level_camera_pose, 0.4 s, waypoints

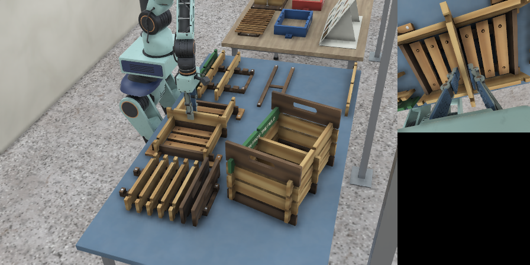R -97 1046 1491, 1 100 -1, -35 0 -94, 26. Base. Camera 1944, -4 61 79, 100 7 0
R476762623501600499465500406026 B500500500

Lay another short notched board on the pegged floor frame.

R474751616501600499453500412026
